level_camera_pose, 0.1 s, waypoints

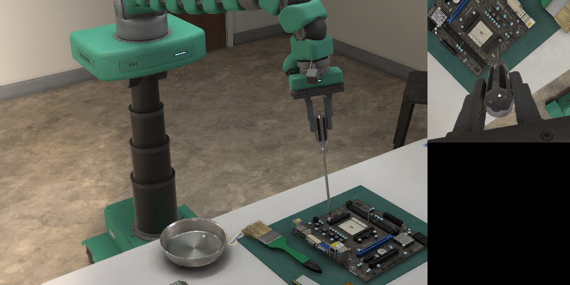R 216 601 1213, 12 98 -16, -99 12 -5, 27. Camera 846, -2 46 89, 100 4 0
R554650553512598484401512495027

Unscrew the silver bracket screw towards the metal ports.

R550643557519595476403523513000
